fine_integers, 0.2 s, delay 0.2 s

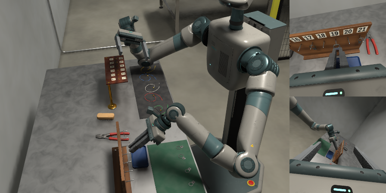R 531 -146 362, 21 95 -21, 92 -12 38, 128. L 694 202 112, 72 -19 -67, -26 -97 0, 11. Camera 944 1062 1067, -28 -75 -60, -92 39 -5
53065,-14587,36220,-13285,-16035,-14905,12800,69429,20183,11186,27541,-3568,12253,1106

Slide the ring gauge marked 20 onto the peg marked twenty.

53056,-14572,36225,-13284,-16044,-14914,12800,67138,16713,11382,27549,-3583,12224,718
